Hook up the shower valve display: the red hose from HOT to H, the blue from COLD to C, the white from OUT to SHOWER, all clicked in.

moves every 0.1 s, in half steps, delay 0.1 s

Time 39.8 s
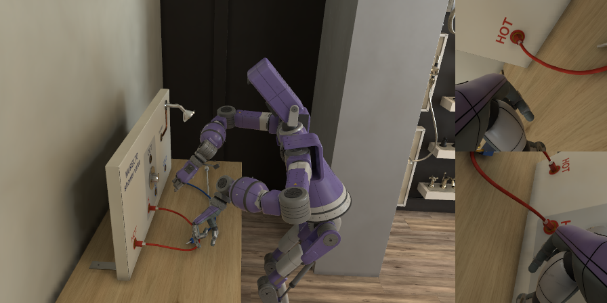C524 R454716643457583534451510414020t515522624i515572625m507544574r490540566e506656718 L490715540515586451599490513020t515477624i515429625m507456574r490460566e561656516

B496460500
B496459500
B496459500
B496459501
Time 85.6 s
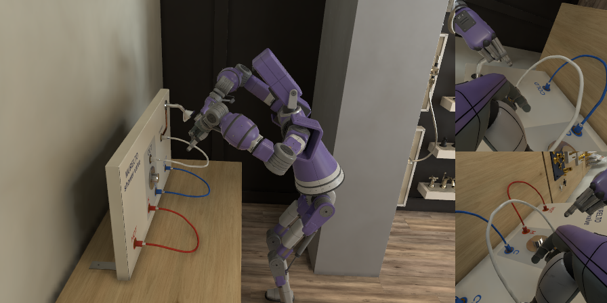C524 R471653681434572523494526404049t515503624i515590625m506543574r490540566e522613764 L469654621438578495497491400049t515498625i515410626m507457574r490460566e555646577

done
